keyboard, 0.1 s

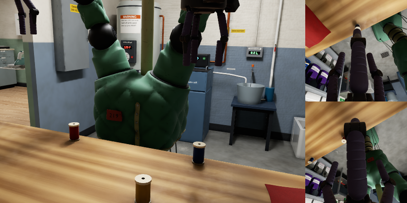R -330 -6 637, 0 100 0, -93 0 36, 102. L 92 34 504, 0 100 0, -93 0 36, 58. Camera 1166, 1 23 97, 100 -2 0

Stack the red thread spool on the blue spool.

R> a11 w4 L> a21 f8 w10
